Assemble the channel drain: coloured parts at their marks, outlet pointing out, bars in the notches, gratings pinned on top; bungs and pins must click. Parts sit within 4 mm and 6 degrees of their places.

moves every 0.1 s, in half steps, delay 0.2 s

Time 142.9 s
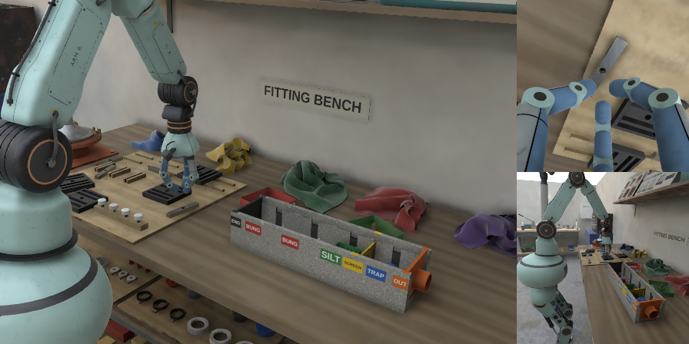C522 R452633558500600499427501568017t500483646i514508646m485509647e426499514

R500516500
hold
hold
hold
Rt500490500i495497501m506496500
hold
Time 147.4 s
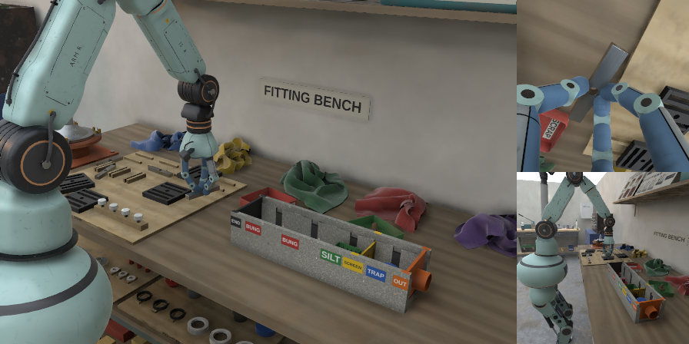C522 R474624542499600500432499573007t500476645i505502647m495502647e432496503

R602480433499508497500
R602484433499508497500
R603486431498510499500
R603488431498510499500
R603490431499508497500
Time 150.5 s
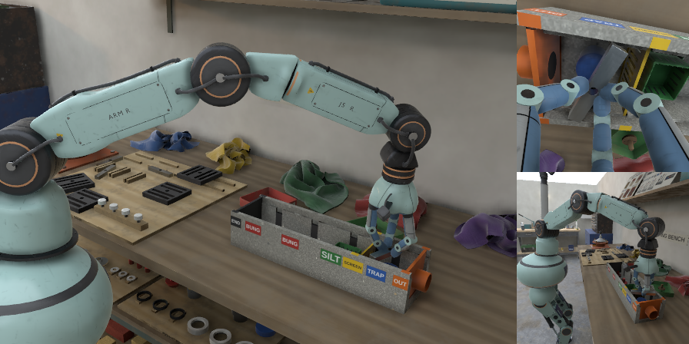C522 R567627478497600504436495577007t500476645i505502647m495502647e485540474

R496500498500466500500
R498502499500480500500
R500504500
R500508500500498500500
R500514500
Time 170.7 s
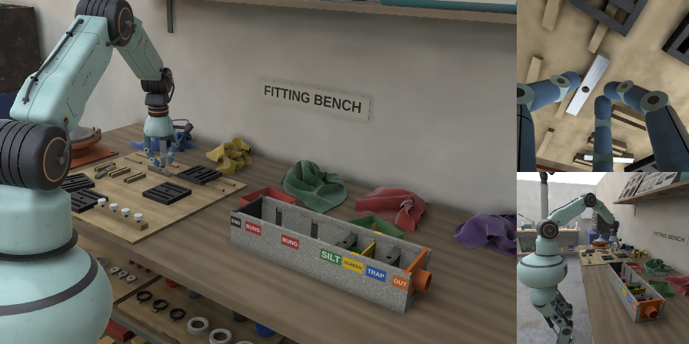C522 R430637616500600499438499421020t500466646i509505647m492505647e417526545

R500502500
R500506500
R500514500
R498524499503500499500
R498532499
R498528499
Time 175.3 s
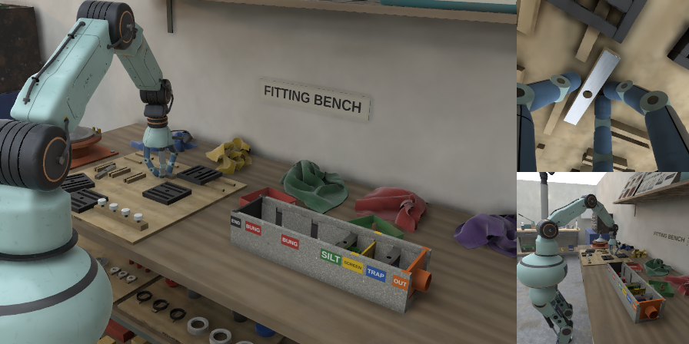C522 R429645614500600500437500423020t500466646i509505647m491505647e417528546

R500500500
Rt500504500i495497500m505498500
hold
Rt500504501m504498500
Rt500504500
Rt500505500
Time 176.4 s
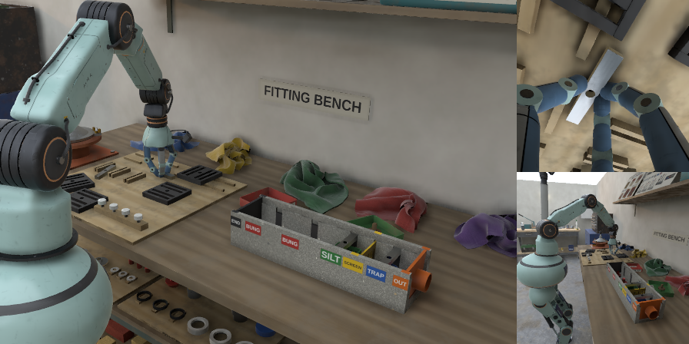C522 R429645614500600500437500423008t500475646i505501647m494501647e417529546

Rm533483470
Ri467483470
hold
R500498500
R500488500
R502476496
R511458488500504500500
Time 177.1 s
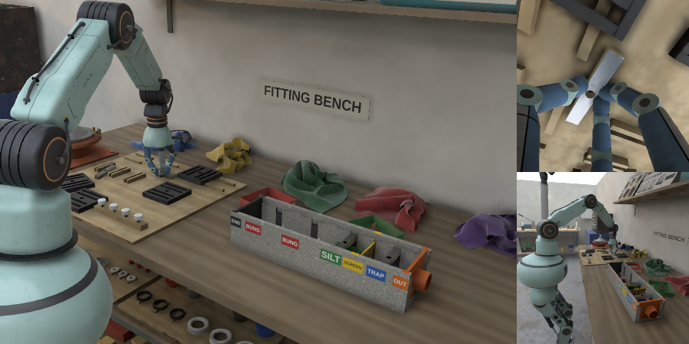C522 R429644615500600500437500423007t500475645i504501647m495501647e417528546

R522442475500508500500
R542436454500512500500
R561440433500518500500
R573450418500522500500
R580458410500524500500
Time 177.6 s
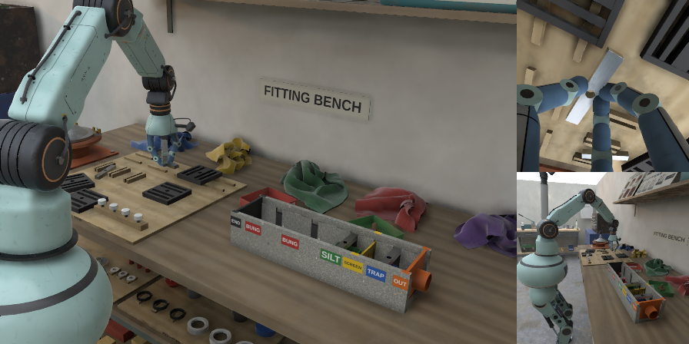C522 R436631607500600501431501428007t500475645i504501647m495501647e420515536

R583468408497526501500
R583476408497526501500
R584480406498528499500
R584482406498530499500
R585486404498530499500
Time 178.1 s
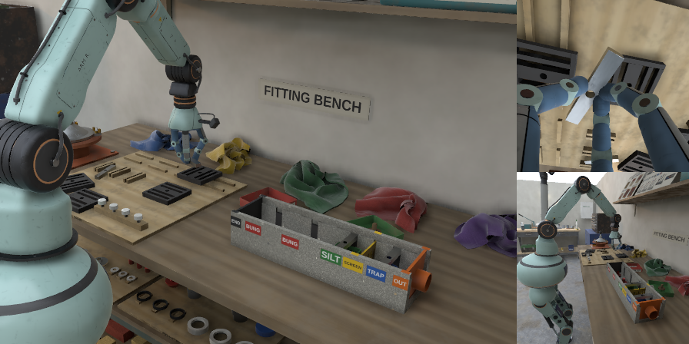C522 R458621582500600501416500446007t500475645i504501647m495501647e428503519

R584488406498530499500
R583490408498530499500
R584492406498530499500
R583492408498530499500
R583492408498530499500
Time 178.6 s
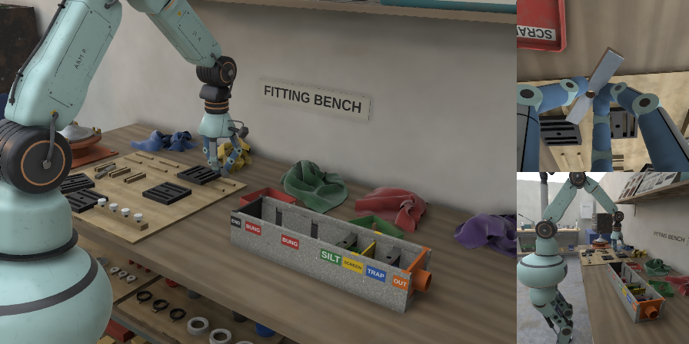C522 R483618553500600500403500476007t500475645i504501647m495501647e435499506

R585494409498530499500
R583496408498528499500
R585498404498526499500
R587500405498524499500
R582504409500522500500
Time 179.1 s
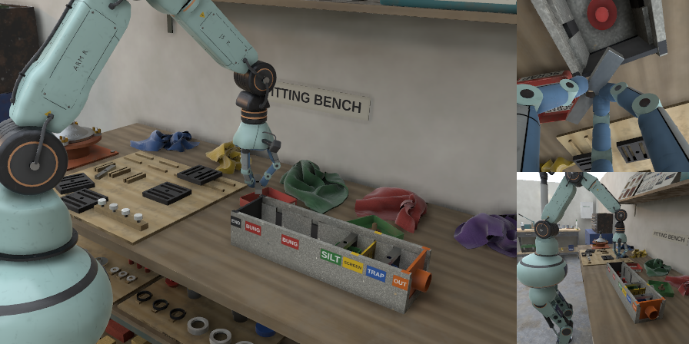C522 R504616529500600500400500501007t500475645i504501647m495501647e445500496

R578508414501520498500
R562518431498514499500
R546524449498510499500
R524526474
R506524492
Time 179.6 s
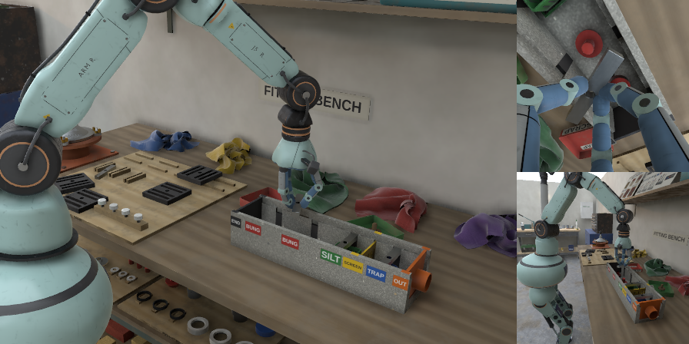C522 R524619507499600500402499519007t500475645i504501647m495501647e456506489

R499514502
hold
hold
hold
R500500500501498503500
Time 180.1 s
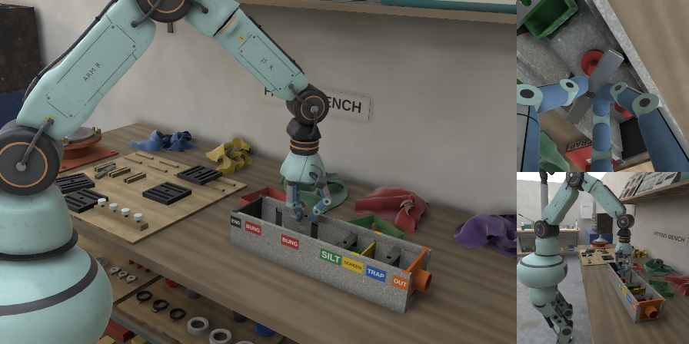C522 R525623505500600500402500520007t500475645i504501647m495501647e458507489

R500502500504498506500
R500510500
R500516500501502503500
R499514502502516501500
R498508504500530500500
R500504504500536500500
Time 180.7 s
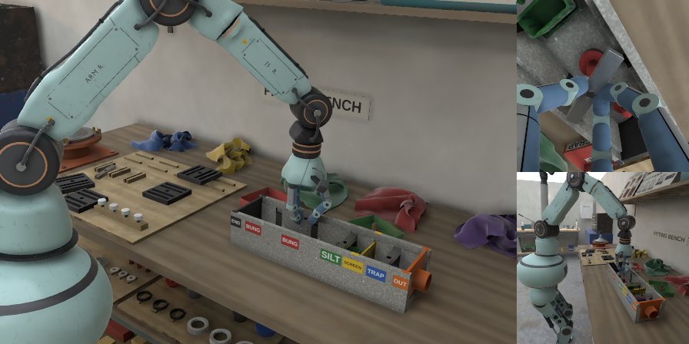C522 R525626505496600502402496521007t500475645i504501647m495501647e461509489

R500502504500538500500
R501502503500540500500
R501502503500534500500
R501502503500520500500
R499502502
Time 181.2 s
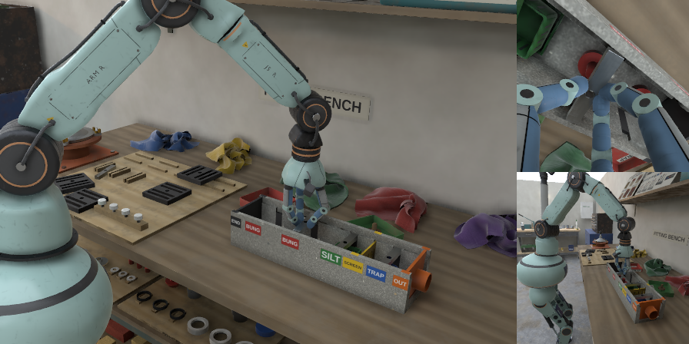C522 R525627506497600503417496556007t500475645i504501647m495501647e461510489

R500508500
R500514500500500500500
R500516500
R500514500
hold
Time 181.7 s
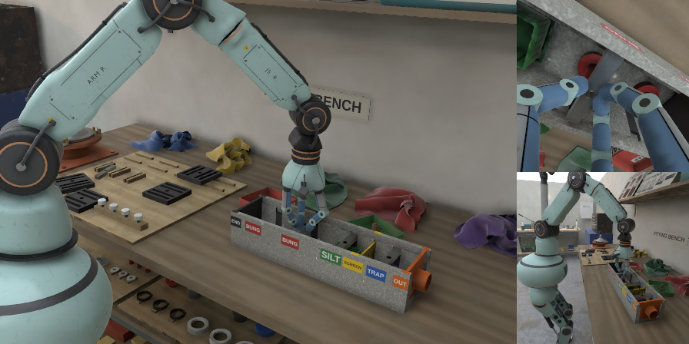C522 R525630506497600503419496559007t500475645i504501647m495501647e462511490

hold
R500500500
hold
Rt500505497i482491486m519491486
Rt500485500i504504500m497504500
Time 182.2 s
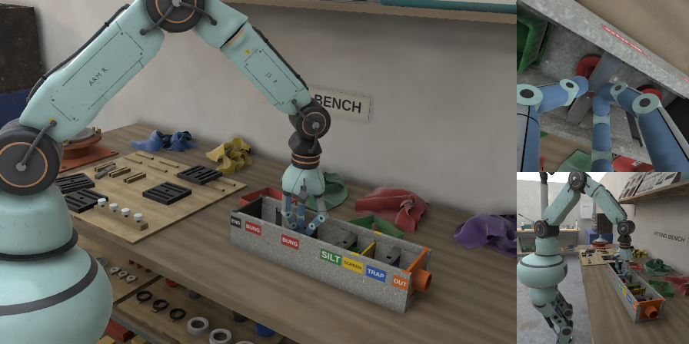C522 R525631506497600503419496558007t500475645i504501647m495501647e462511490

Rt500486499
Rt500485499
Rt500498501
Rt500504502
Rt500507502
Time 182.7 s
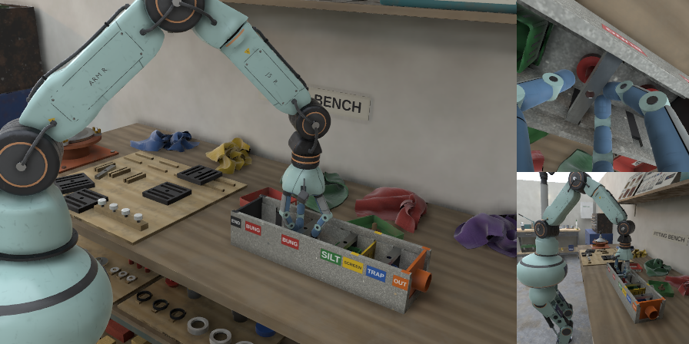C522 R526631506497600503419496558024t500459645i508505647m492505647e462511490

hold
hold
hold
hold
R499490502
R494480504
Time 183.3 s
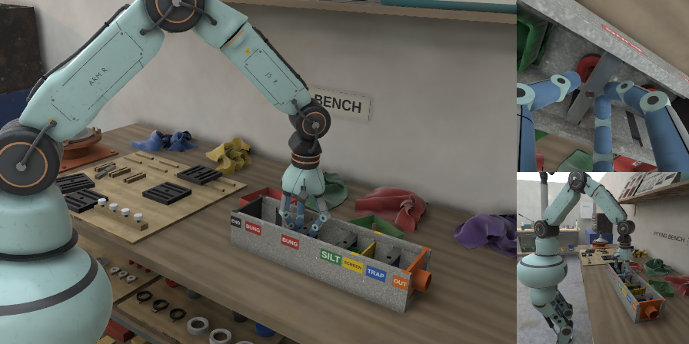C522 R525631506497600503419496558020t500466647i508505647m492505647e462511490

R477472518
R458468535500498500500
R434470554499496497500
R416478567499496497500
R405484575499494497500
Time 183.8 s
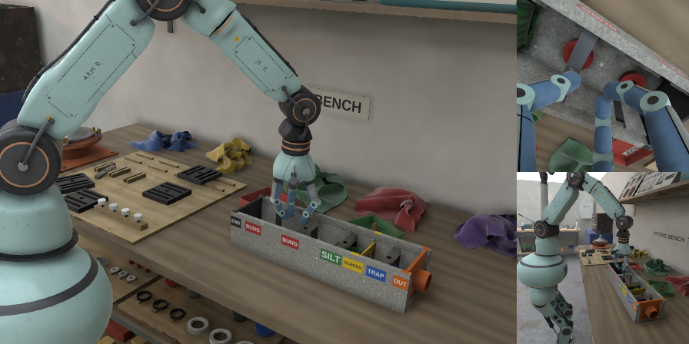C522 R514623515499600503418498557020t500466647i508505647m492505647e454505492

R402490578499494497500
R401494580499494497500
R401496580499492497500
R402498578497492496500
R404500579497492496500
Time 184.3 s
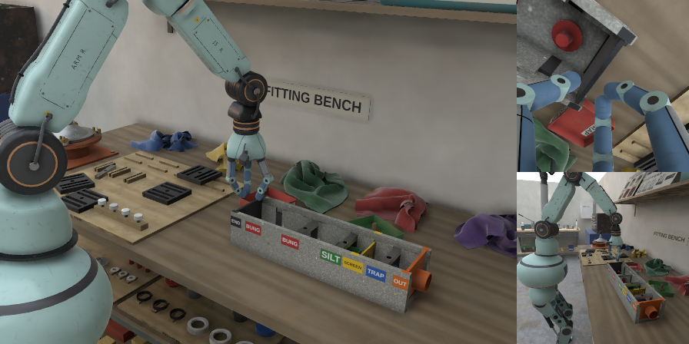C522 R490621535502600501415501552020t500466647i508505647m492505647e437497499

R404502579499492497500
R404502579500492496500
R405502577500492496500
R402504578499492497500
R402504578497492496500
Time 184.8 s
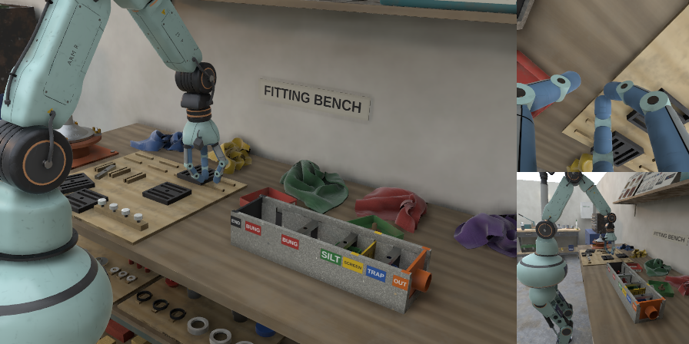C522 R463621557507600499411507545020t500466647i508505647m492505647e425496507

R404504579497492496500
R405506577499492497500
R405506577499492497500
R402506578497492496500
R400508581497492496500
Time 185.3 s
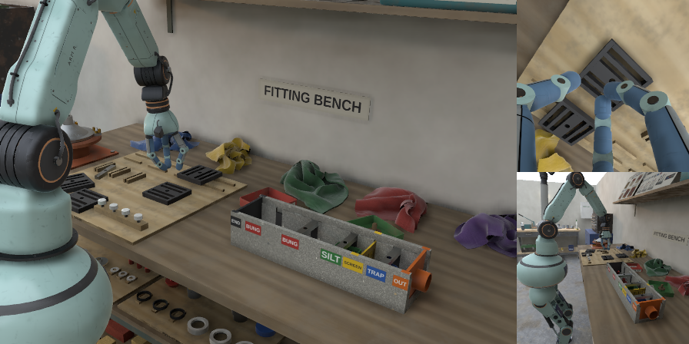C522 R437623579512599497408512538020t500466647i508505647m492505647e415500519

R404508579499492497500
R405508577499494497500
R402510578499494497500
R405514575498494499500
R408516574498494499500
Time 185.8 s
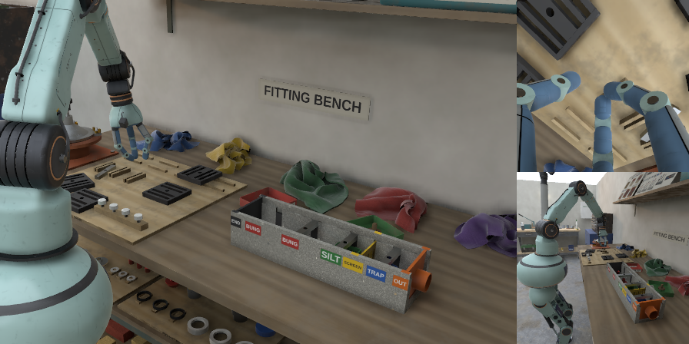C522 R410625601516599495407517532020t500466647i508505647m492505647e402510534

R413520570499494497500
R429526556
R450530542500498500500
R473528522
R492524507
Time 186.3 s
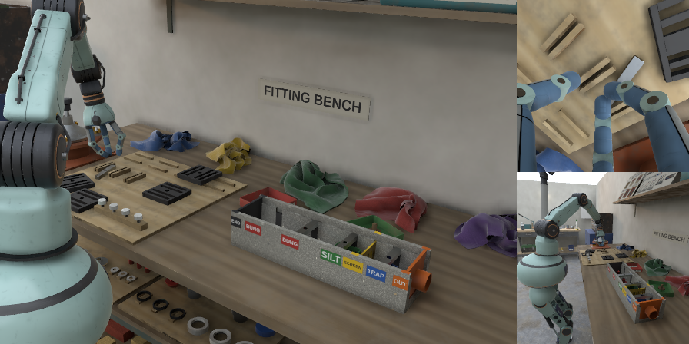C522 R389631618519598494406519527020t500466647i508505647m492505647e391527547

R500514500
hold
hold
hold
R500510500
R500520500
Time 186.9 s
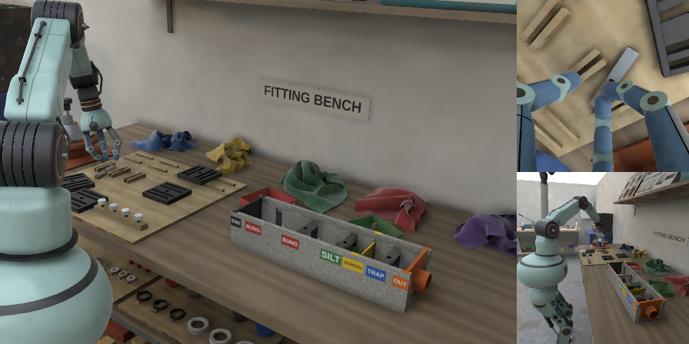C522 R388635619518598494406519527020t500466647i508505647m492505647e390529548

R500528500
R500530500
R500526500
R500518500
hold
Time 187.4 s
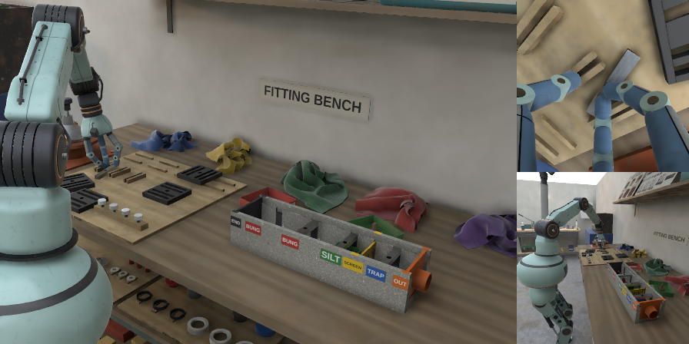C522 R387641619518598494406519527020t500466647i508505647m492505647e390532550

R501504498m498501501
R501504494i502501501
R499502488i503502502m496502502
R497502480i505503502m496503502
R496504473i508503503m497504502
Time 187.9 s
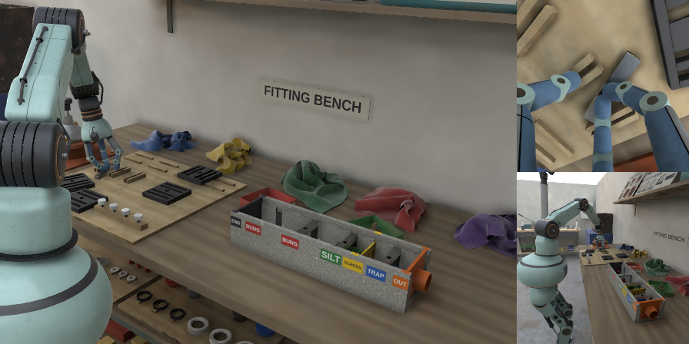C522 R387642618518598494406519527019t500466647i506504646m491504647e390532550

R496504469i509504503m499503501
R497504471
R498506477
R497506483498500499500
R499506488
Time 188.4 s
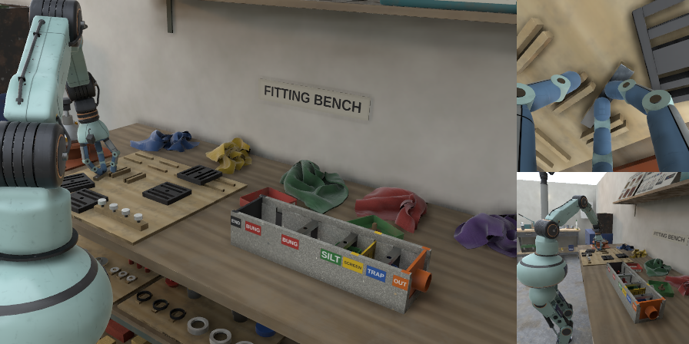C522 R386642611518598495406519527024t500466647i510506647m488506648e389527547

hold
R502498496
R498492499500500504500
R492484507503500515500i495498499m504498498
R484478514507500526500
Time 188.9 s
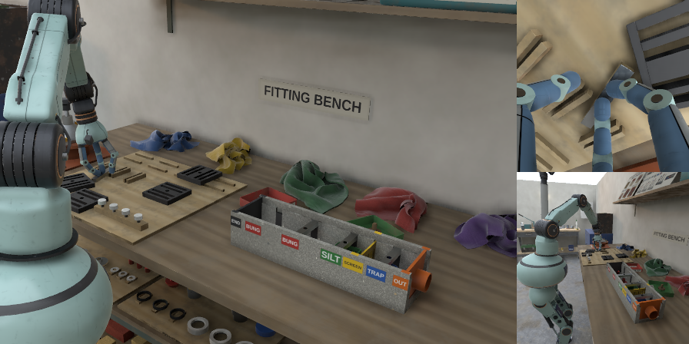C522 R386641610517598495405518527027t500466647i515508648m488508648e390525546

R484482514508500524500i494497498
R490490511505500516500i498499499m501499500
R494494508
hold
hold
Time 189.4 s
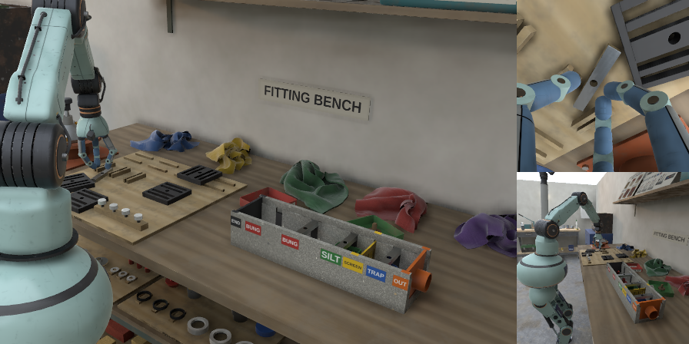C522 R382637613501600500404501528020t500466647i508505647m492505647e393522544

hold
hold
hold
R499502497
hold
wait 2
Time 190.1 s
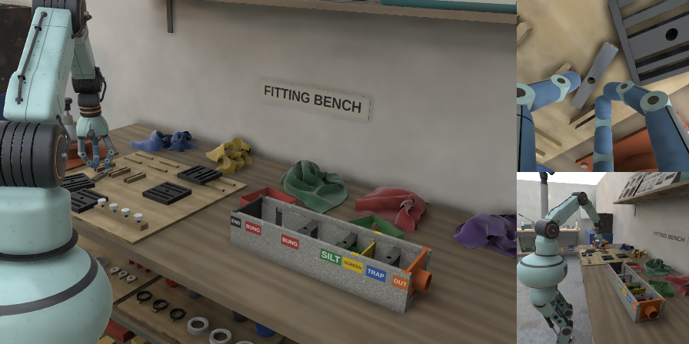C522 R382637613501600500404501528020t500466647i508505646m492505647e393522544

R498506499
R497514496499498502500
R498526495
R498532495
R499528497
R500520500
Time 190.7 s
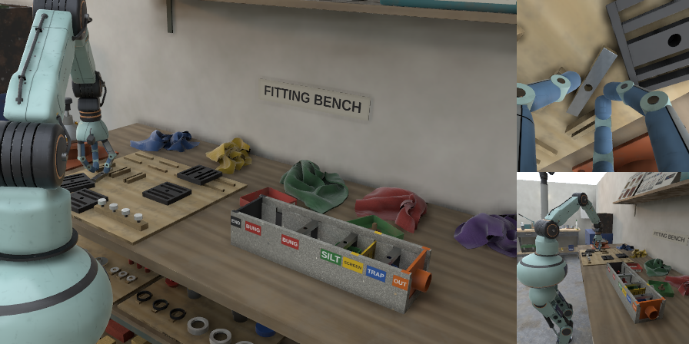C522 R382642612500600499404500527020t500466647i508505646m492505647e393524546

R500510500
hold
Rm499500500
Rm498500500
Rt500505500i496498500m504497500
Rm504498500
Rt500505500i496498500m504498500
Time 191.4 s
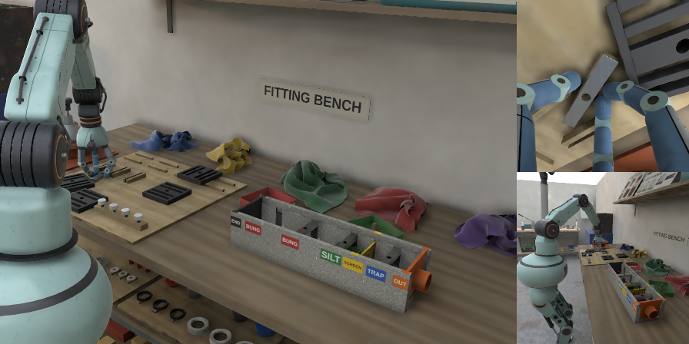C522 R382645612500600500404500527016t500469647i507504647m493504647e393526547

Rt500505500m504498500
Rt500506498i492495495m508496495
Rt500516493i480488485m521489485
Rt500524488i470483473m530483473
Rt500525487i468483471m531483471
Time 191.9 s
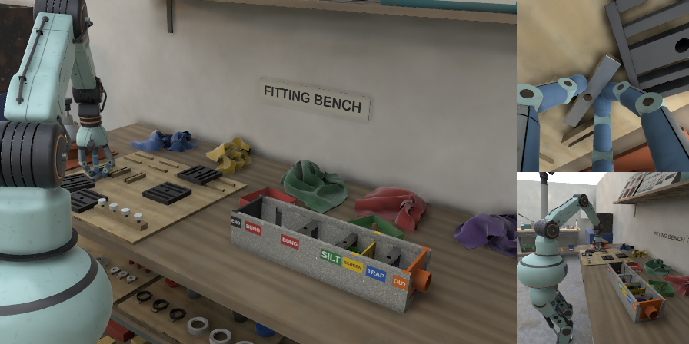C522 R381645612500600499404500527009t500474646i506502646m495502646e393526546

Rt500524488i469483472m531484472
hold
hold
R500490500
R504478497
R518466487
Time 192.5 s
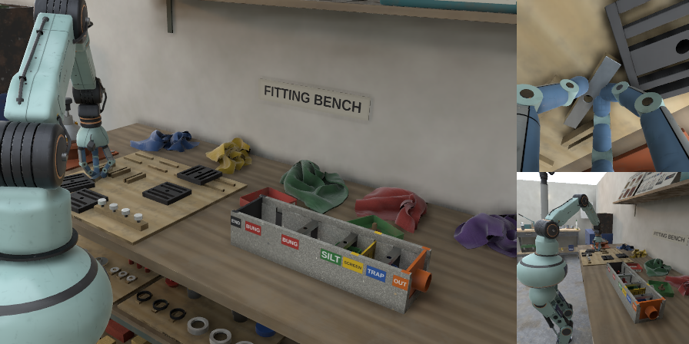C522 R382644612500600499404500527007t500475645i505501646m495501646e393525546

R536458473
R558456458
R577460443
R589464435500498500500
R594470431
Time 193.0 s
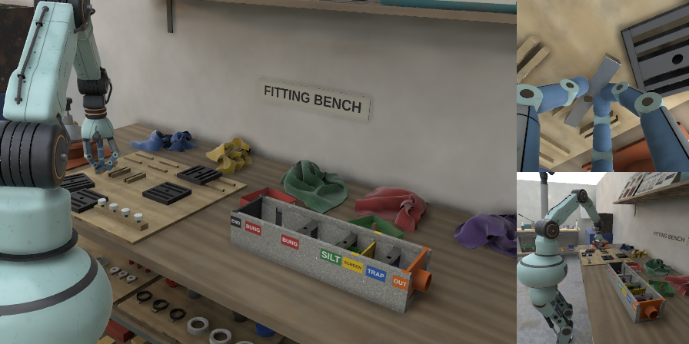C522 R391635604500600500404500527007t500475645i505501646m495501646e400513537

R595474429498498499500
R597476428
R597480428499498497500
R597482428
R595482429498498499500
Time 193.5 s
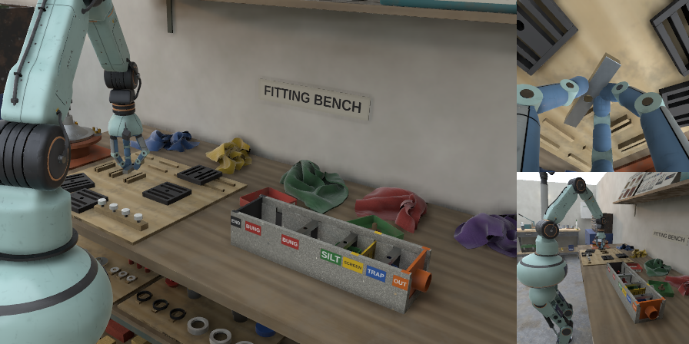C522 R420627583500600500403500525007t500475645i505501646m495501646e412501522

R598482427498498499500
R596484430498498499500
R597484428498498499500
R597486428498498499500
R597486428499496497500
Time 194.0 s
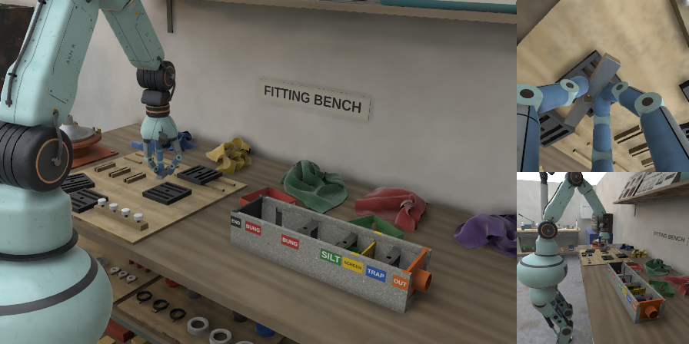C522 R446622563499600500403499524007t500475645i505501646m495501646e421495509

R597488428
R596488430
R599488429498498499500
R599490429
R600492428
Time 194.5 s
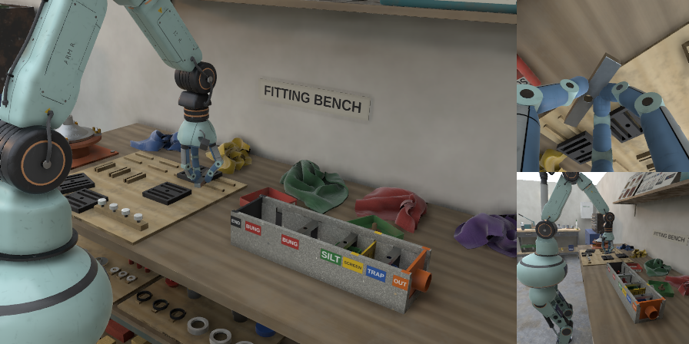C522 R473619542499600500402499521007t500475645i505501646m495501646e429494500

R597494428498498499500
R594498431
R586504438
R573512450
R550522465499498497500
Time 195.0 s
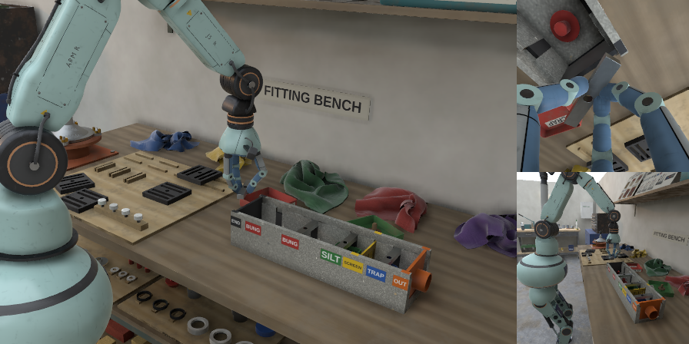C522 R496618524499600500402499520007t500475645i505501646m495501646e441497494

R527524482
R509520496
R500512500
hold
hold
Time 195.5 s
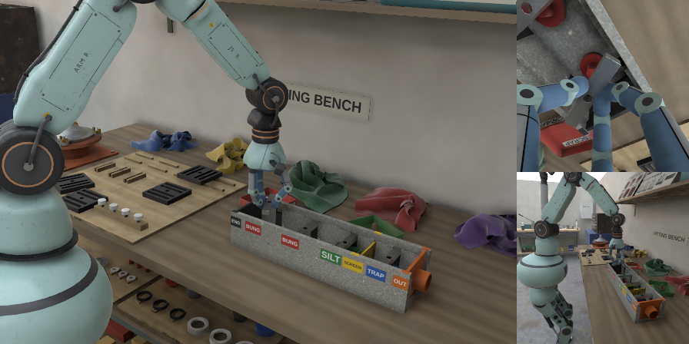C522 R505623518500600499402500519007t500475645i505501646m495501646e447500494

hold
hold
hold
R501498503
hold
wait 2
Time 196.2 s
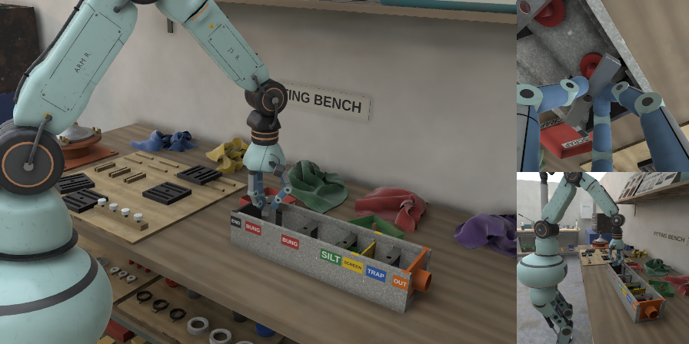C522 R505623518500600499402500519007t500475645i505501646m495501646e447500494

R500502500504500502500
R498504499507500504500
R499510497
R500518500502502501500
R499516502500516500500
R498508504500530500500
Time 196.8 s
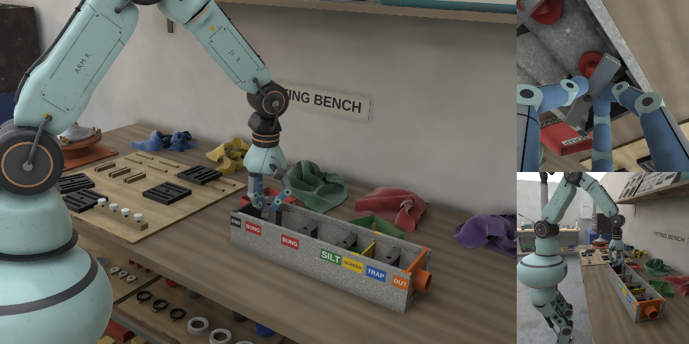C522 R505626518498600503402498520007t500475645i505501646m495501646e448501494

R497504505500536500500
R497502505500538500500
R500502504500538500500
R500502504500534500500
R498502504500520500500
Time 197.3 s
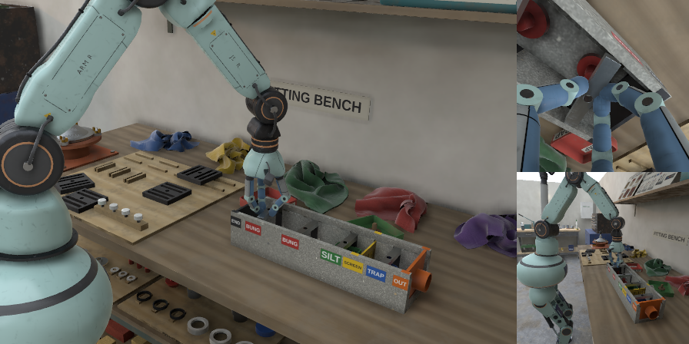C522 R505627519499600503414498551007t500475645i505501646m495501646e449502495

R499504502
R500508500
R500512500
R500514500
R500514500
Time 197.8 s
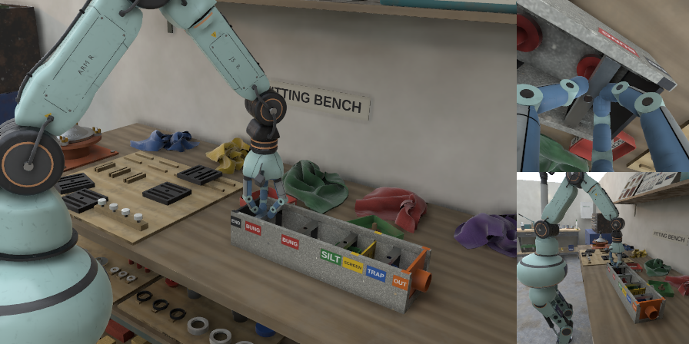C522 R505629520499600503419498558007t500475645i505501646m495501646e450503496

R500510500
hold
hold
Rt500504497i484492489m515493489
Rt500485500i504503501m496504501
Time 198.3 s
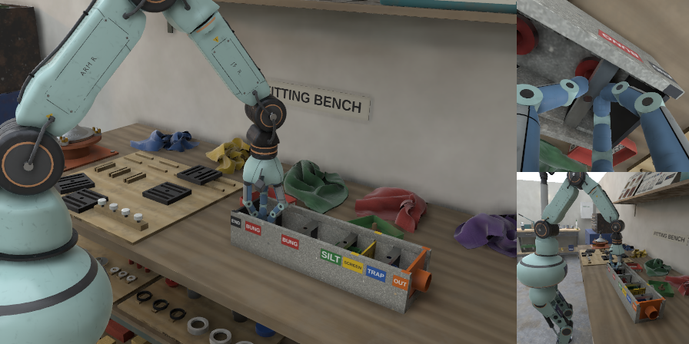C522 R505631520499600503419498558007t500475645i505501646m495501646e451504496

Rt500486499
Rt500485499
Rt500498501i501502500
Rt500504502
Rt500507502
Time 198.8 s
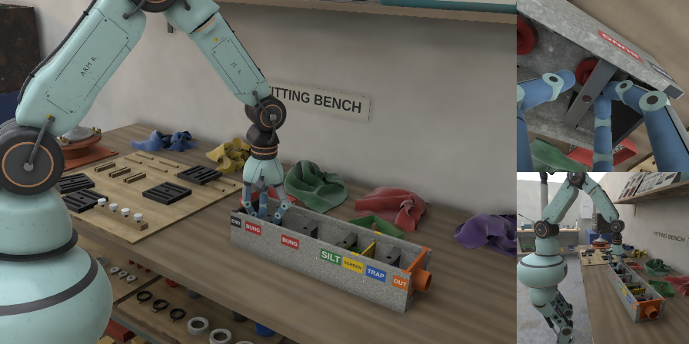C522 R505631520499600503419498558024t500459644i509504647m492505647e451504496

hold
hold
hold
hold
R500486500
R500472500
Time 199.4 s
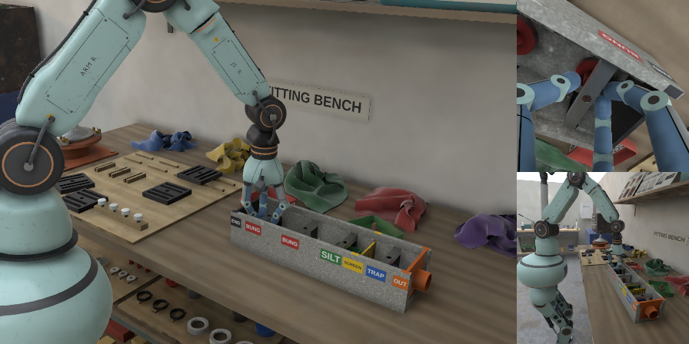C522 R505631520499600503419498558020t500466646i508505646m491505647e451504496

R500468500
R498472499
R500482500
hold
hold
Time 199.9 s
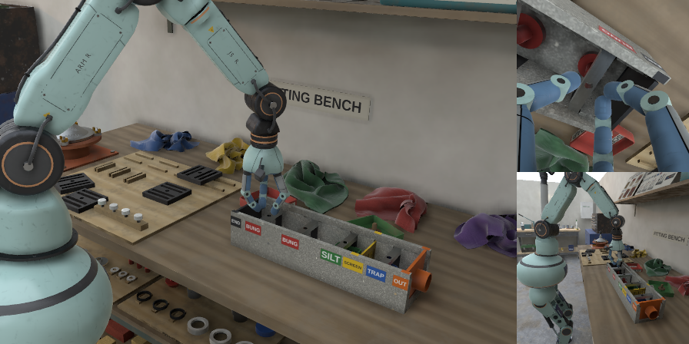C522 R505624520499600503419498558020t500466646i508505646m491505647e447501494

hold
R500492500i521512500m479512500
R497482505t500488500i531518500m469518500
R487476525t500476500i538522500m463521499
R475476550t500469500i535520499m466520499
R462482575500502500500i523513499m477513499
